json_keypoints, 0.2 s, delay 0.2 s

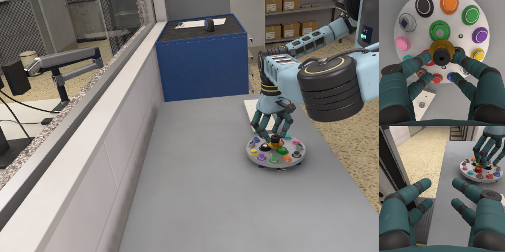R 215 -250 110, -9 96 -27, 100 9 0, 30, tips 19 -23 131, 19 23 131, -19 23 131, -19 -23 131. L 365 -28 66, 0 0 -100, 92 40 0, 31, tips 19 23 131, 19 -23 131, -19 -23 131, -19 23 131. Base. Camera 540 767 531, 7 -88 -46, -99 -2 -11
{"right": {"points": [226.0, -365.1, 142.9, 190.6, -252.5, 110.0, 240.0, -247.9, 110.1], "thumb": [18.6, -23.0, 131.3], "index": [18.6, 22.9, 131.3], "middle": [-18.6, 23.3, 130.9], "ring": [-18.6, -23.4, 131.2]}, "left": {"points": [364.5, -27.9, 186.0, 387.7, -17.8, 66.0, 341.3, -37.8, 66.0], "thumb": [18.5, 23.4, 130.9], "index": [18.6, -23.4, 131.0], "middle": [-18.6, -22.8, 130.7], "ring": [-18.6, 23.0, 130.8]}, "base": [0.0, 0.0, 0.000]}

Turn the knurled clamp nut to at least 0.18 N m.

{"right": {"points": [226.0, -365.2, 143.0, 190.8, -252.6, 110.0, 239.9, -248.0, 110.0], "thumb": [18.6, -22.6, 131.5], "index": [18.6, 22.6, 131.3], "middle": [-18.6, 23.2, 130.8], "ring": [-18.6, -23.0, 131.1]}, "left": {"points": [375.8, -16.3, 185.0, 382.0, 8.2, 65.0, 369.0, -40.5, 65.0], "thumb": [18.5, 23.8, 131.2], "index": [18.6, -23.1, 131.0], "middle": [-18.6, -22.9, 130.6], "ring": [-18.6, 22.3, 130.9]}, "base": [-0.1, 0.0, 0.000]}
